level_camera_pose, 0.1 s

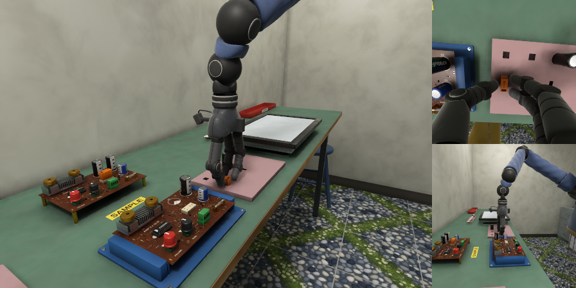R 20 276 591, 0 100 2, 52 -2 86, 21, tips 0 -23 177, 15 21 178, -15 21 178. Camera 311, 0 31 95, 100 1 0
R505569398500600502552498586021t500500500i500500500m500500500

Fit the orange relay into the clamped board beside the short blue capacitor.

R505569398500600502552498586012t500505500i500495500m500495500
